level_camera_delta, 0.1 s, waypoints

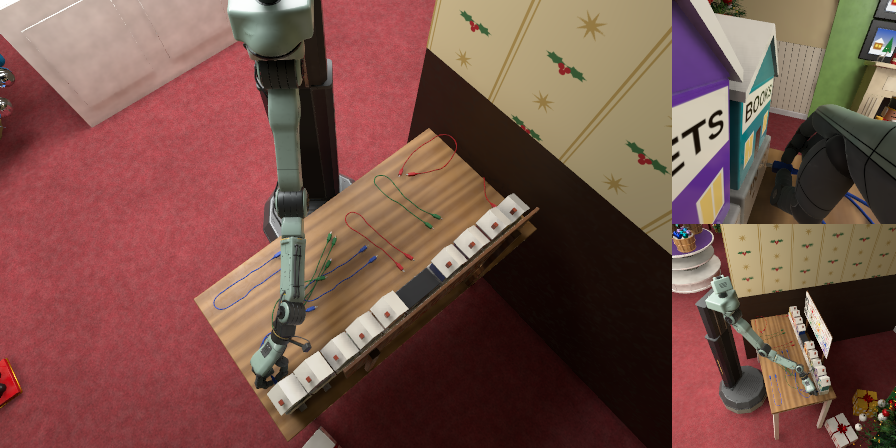R -258 1458 52, 9 86 -50, -83 -21 -51, 1, tips 22 41 129, 24 68 131, 8 55 76, -13 51 67. Base. Camera 1485, -4 92 38, 100 4 0

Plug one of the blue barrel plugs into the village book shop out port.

R504500494500500500501t503517492i504483489m500499501r500499500 B501500500
